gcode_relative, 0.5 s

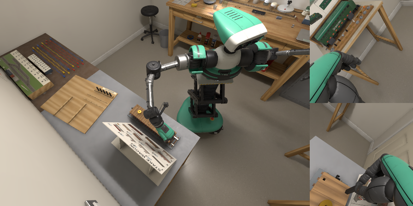R 541 -421 978, 0 0 -100, 66 75 0, 0, tips 14 44 124, 16 54 126, 6 44 66, -10 40 59, -21 40 53. L 239 539 1028, 0 0 -100, -90 -43 1, 96, tips 15 12 123, 21 -106 124, 4 -106 125, -13 -107 122, -28 -104 102. Base. Camera 851 -459 1826, -55 -4 -84, 1 100 -5

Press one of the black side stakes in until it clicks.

T1 G91 G1 X0.7 Y-0.2 Z5.8
T1 M100 (middle) 0.0 0.6 -1.9
T1 M100 (ring) -0.5 3.1 -3.0
T1 M100 (little) -0.8 1.0 -2.4
